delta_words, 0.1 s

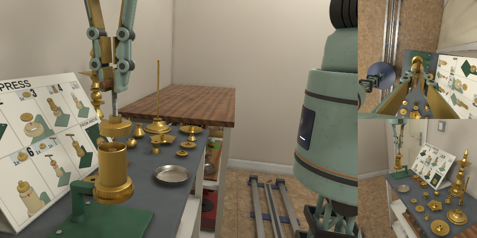R -113 49 439, 0 100 2, -97 0 22, 14. Camera 344, 1 26 96, 100 -3 0

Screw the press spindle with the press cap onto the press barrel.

R left 2 down 10 near 19 tipnear 1 close 14
